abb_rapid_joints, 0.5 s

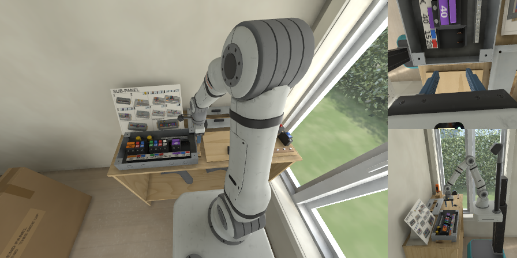R joints -12 14 128 1 38 100, 442 84 119, 0 1 -100, 100 3 0, 60. Torso joints 545. Base. Head -5 49. Camera 1 143 694, 65 -6 -76, -9 -100 0
MoveAbsJ [-12.1,14.5,128.0,0.7,37.6,99.7], vmax, fine, tool0;
g_MoveTo 59.7;
Set_torso [545.5];
Set_base [0.0,0.0,0.0];
Set_head [-4.9,49.0];

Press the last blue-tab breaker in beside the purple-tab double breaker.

MoveAbsJ [9.0,14.0,129.0,-0.3,37.3,77.1], vmax, fine, tool0;
